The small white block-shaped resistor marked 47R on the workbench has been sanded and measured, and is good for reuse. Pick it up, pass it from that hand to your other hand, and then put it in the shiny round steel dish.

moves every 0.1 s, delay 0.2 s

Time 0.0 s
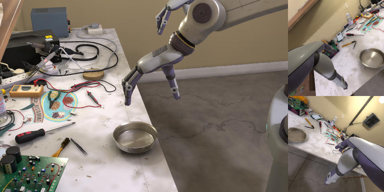C530 R529607566500600500400500497106t516488636i528615637m506616638r482616634 L502611451499600500600501502105t517512636i528385637m506384638r482384634

hold
Lm500501500
Lm500519500r501510502
Lm500542495r504541499
Lm500565476r506569479
Li500501500m500559461r505569459
Lr503542463
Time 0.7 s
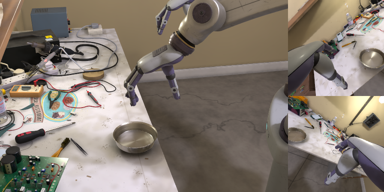C530 R529607566500600500400500497106t516488636i528615637m505616638r482616634 L502611451499600500600501502096t517512636i528385637m505414636r485410636

hold
Lm500504494r500505490
Lt504500500i500501500r500503491
Lt512489501
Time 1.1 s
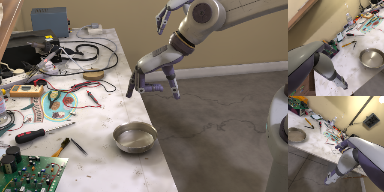C530 R529607566500600500400500497106t516488636i528615637m505616638r482616634 L502611451499600500600501502071t517512636i528386637m505463600r489466596

Lt510478503i500501501
Lt506461503i500502501
Lt501461499i500501500
Lt501458492i500498499
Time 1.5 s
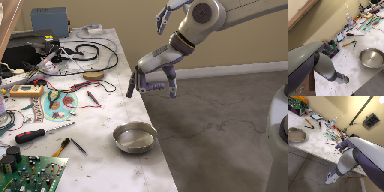C530 R529607566500600500400500497106t516488636i528615637m506616638r482616634 L502611451499600500600501502055t527497638i528387638m506464598r489469588

Lt502460486
Lt503463481i500501501
Lt504467476i500502501
Lt503472473i500500501
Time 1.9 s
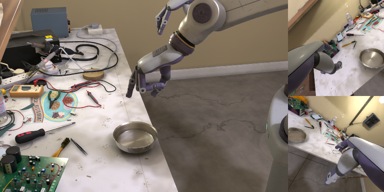C530 R529607566500600500400500497106t516488636i528615637m506616638r482616634 L502611451499600500600501502004t528445630i528386637m506464598r489469588

Lt502479477i500497499
hold
hold
L499501501i500501500
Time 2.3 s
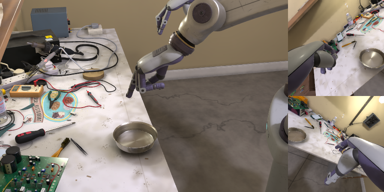C530 R529607566500600500400500497106t516488636i528615637m506616638r482616634 L502611451499600500600501502000t532413602i528385637m506464598r489469588

L495505509501498500500
L490509518501497500500
L484514526501495501500
L480519533502494501500i500502501
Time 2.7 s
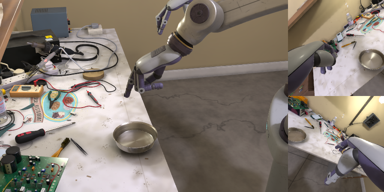C530 R529607566500600500400500497106t516488636i528615637m506616638r482616634 L501612452499600501600501503000t532410600i528384637m505464598r489469588

L477521539502493501500
L476521540502493501500i500501501
L476522541502493501500
L476522540503492501500
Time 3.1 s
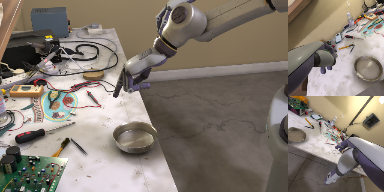C530 R529607566500600500400500497106t516488636i528615637m505616638r482616634 L493619466499600503599501512000t532411600i529384637m506464598r489469588

L476522541503492502500i500502501
L476523541503493502500
L476522540503493501500
L475522540502492501500
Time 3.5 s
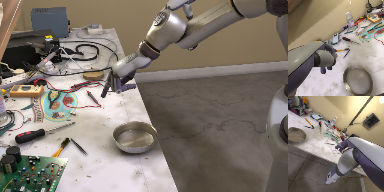C530 R529607566500600500400500497106t516488636i528615637m505616638r482616634 L483629485497600506597501523000t532411600i529383636m506464598r489469588

L476522541502493501500
L477521540502493501500
L476522541503493502500
L476522540503493502500
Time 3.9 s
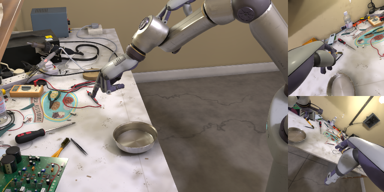C530 R529607566500600500400500497106t516488636i528615637m505616638r482616634 L471640505495599510594501535000t532411600i529383636m505464598r489469588

L476523541502492501500
L477524540502493501500
L478529537502494501500
L481533532502494502500
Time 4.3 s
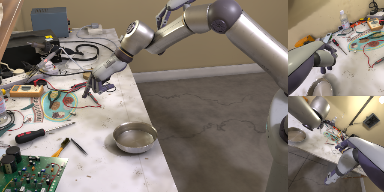C530 R529607566500600500400500497106t516488636i528615637m506616638r482616634 L460650523493599513589500546000t532411600i529383636m506464598r489469588

L486533524501495502500
L491531516501497501500
L495522508501498501500
L496514504
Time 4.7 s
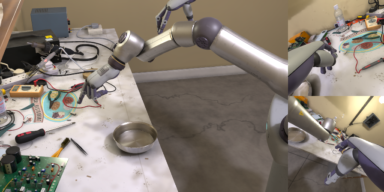C530 R528607566500600500400500497106t516488636i528615637m506616638r482616634 L453664536491598515585500553000t532411600i529383636m506464598r489469588

L498507502
hold
L500500500
hold
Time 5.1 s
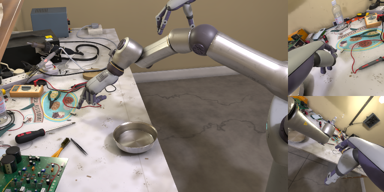C530 R529607566500600500400500497106t516488636i528615637m505616638r482616634 L452669538490598515584500554000t532411600i529383636m506464598r489469588

hold
L490505507
L480510515
L482514515
L491514507
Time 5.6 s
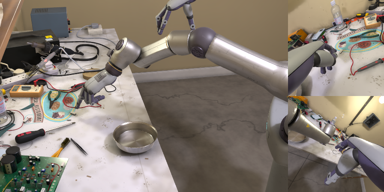C530 R528607566500600500400500497106t516488636i528615637m505616638r482616634 L449670540490598515584500554000t532411600i529383636m506464598r489469588

L497512501
L499510500
L501506499
L505503497500501500500i500504501
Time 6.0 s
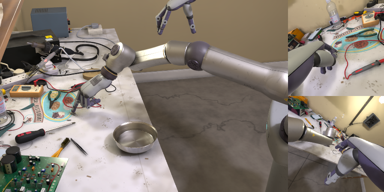C530 R529607566500600500400500497106t516488636i528615637m506616638r482616634 L445676543490598515584500554000t532411600i529383636m506464598r489469588

L510502494500503499500i499507502
L516502490500505499500i499510503
L521502487500506499500i499507502
L526502484500507499500i499507502
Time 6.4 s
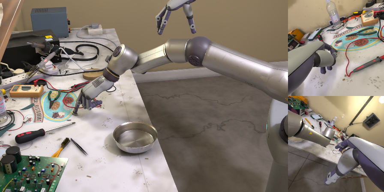C530 R529607566500600500400500497106t516488636i528615637m506616638r482616634 L448676541490598515586501551000t532410599i529384637m505464598r489469588

L529502483501508499500i499507502
L530502482501509498500i499507502
L529502482501509498500i499507502
L528502484501508498500
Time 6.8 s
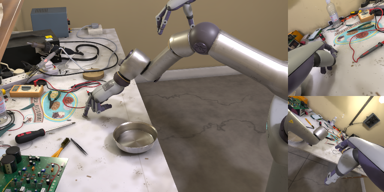C530 R529607566500600499400500497106t516488636i528615637m505616638r482616634 L457676535490598516591502542000t532410599i528386637m506464598r489469588

L524502486500507498500i499507502
L519502489500506498500
L513501493501504498500
L507498496
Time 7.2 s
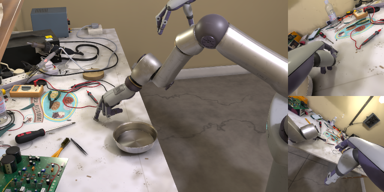C530 R529607566500600499400500497106t516488636i528615637m506616638r482616634 L470676528493598517595502530000t532411600i528387638m506464598r489469588

L502493498i499507502
L501487500i499507502
L500486500i500502501
L500493500i500498500
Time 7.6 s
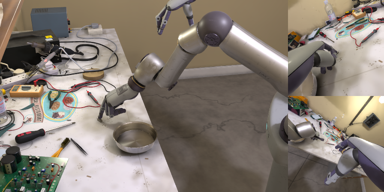C530 R529607566500600500400500497106t516488636i528615637m505616638r482616634 L472674526495598518596500528000t532411600i528389638m505464598r489469588

Li500498499
Li500499500
hold
L499500500499499500500t496525511i499507502
L496499500499495500500t486559513i499513502
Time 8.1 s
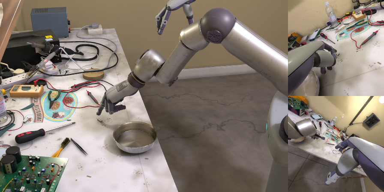C530 R529607566500600500400500497106t516488636i528615637m506616638r482616634 L472672526495598518596500528000t532411600i529384637m505464598r489469588

L494499500498491499500t486556511i499513501
L491499499497487498500t489538503i499511499
L490499499497485498500i499510500
L489500500497484498500i499512491
